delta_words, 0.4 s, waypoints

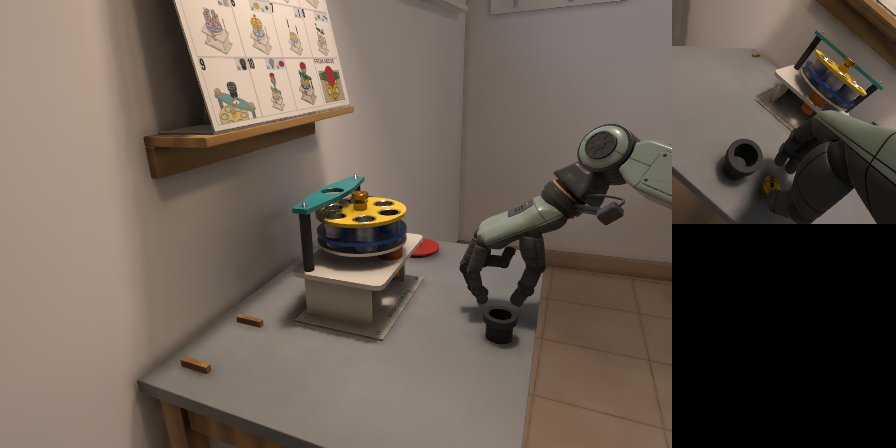R 246 352 638, -5 100 1, -94 -6 33, 33, tips 19 30 148, 30 82 150, 8 82 150, -13 49 80. Camera 397, -2 32 95, 100 6 0

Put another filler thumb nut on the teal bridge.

R right 2 down 6 near 1 tipaway 0 open 1t500500500i501500499m500500499r500500500
